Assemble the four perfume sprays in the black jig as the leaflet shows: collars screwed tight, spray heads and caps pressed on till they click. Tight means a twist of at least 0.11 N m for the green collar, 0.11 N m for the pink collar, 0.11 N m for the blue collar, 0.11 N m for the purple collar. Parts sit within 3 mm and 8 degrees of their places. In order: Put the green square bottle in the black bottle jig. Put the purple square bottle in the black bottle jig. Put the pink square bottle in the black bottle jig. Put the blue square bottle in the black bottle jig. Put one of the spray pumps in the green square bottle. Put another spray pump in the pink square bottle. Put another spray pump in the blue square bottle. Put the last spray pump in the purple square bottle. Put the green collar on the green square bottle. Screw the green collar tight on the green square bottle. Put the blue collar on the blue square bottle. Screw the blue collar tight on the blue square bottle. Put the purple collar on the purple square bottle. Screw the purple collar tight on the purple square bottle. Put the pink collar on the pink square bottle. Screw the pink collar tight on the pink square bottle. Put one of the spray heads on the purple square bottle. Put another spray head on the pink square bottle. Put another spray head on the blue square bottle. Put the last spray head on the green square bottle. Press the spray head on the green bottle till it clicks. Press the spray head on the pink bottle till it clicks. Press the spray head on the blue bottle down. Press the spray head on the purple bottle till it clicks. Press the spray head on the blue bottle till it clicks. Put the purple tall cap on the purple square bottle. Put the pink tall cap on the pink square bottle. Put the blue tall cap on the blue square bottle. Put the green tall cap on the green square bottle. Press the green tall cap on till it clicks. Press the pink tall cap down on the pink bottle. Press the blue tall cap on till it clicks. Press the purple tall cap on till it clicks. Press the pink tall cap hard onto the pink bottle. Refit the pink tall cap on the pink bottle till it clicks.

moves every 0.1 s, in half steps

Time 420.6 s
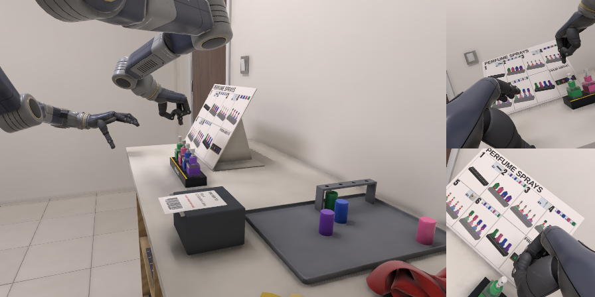C514 R462542496522594527577467554000t524546584i517552626m506544575r490540570l476538563e490477424 L408559523573566484433566468096t515512623i521394624m504394625r487393622l472396602e360530452

R501502498i500497499r500500496l502500497
R501518498t499499499i500497499l501500498
R501536498t499499498
R501538498t499499498
R501530498
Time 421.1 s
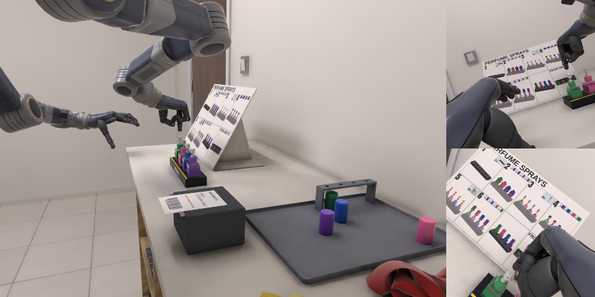C514 R463548496522594527577467554000t522544581i517548624m506544574r490540566l478539560e489481424 L408559523573566484433566467096t515512623i521394624m504394625r487393622l472396602e360530452

R499522497
R499514497
R501508498
R501508498i500499500e493500505
R500510496
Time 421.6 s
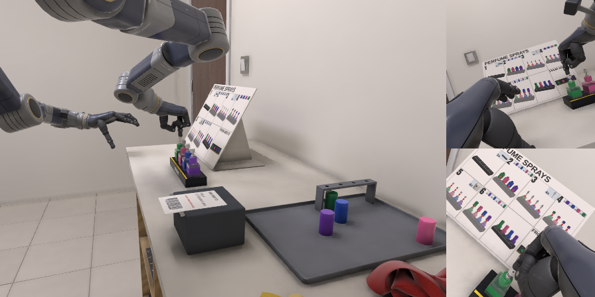C514 R463552496522594527577466554000t522544580i517549625m506544574r490540566l478539560e488483424 L408559523573566484433566468096t515512623i521394624m504394625r487393622l472396602e360530452

R500512496i500499500
R500516496
R499516497
R497518496
R498520495i500498499
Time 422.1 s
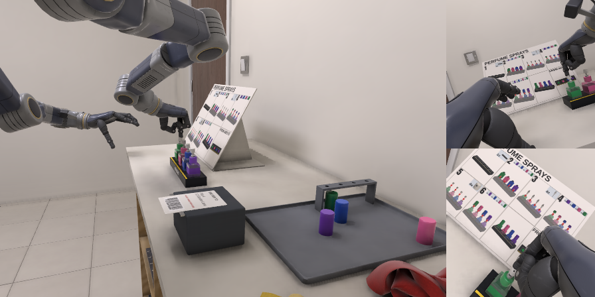C514 R463553497522593528577466553000t522544580i517550625m506544574r490540566l478539560e487484424 L407559523573566484433566468096t515512623i521394624m504394625r487393622l472396602e360530452

hold
hold
Ri500499500
R498518495
hold
